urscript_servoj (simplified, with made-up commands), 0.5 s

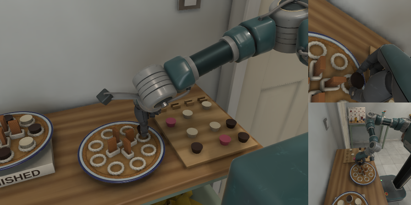R joints 100 18 -109 109 -124 84 -69, 526 33 68, 3 -2 -100, 97 -25 3, 15, tips 15 25 124, 16 65 126, 7 45 62, -11 42 56, -22 42 51. Torso joints 667. Base. Camera 0 232 528, 76 -33 -56, -40 -92 0
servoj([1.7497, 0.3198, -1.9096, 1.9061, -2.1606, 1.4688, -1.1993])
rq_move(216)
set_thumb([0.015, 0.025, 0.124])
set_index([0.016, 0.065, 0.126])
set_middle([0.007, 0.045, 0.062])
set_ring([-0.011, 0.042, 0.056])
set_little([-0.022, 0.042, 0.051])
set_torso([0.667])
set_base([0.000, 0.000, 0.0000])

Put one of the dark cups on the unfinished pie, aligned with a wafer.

servoj([1.7212, 0.3191, -1.9294, 1.9015, -2.1995, 1.4503, -1.1779])
rq_move(254)
set_thumb([0.016, 0.037, 0.121])
set_index([0.017, 0.053, 0.122])
set_ring([-0.011, 0.043, 0.056])
set_base([0.000, 0.000, 0.0001])
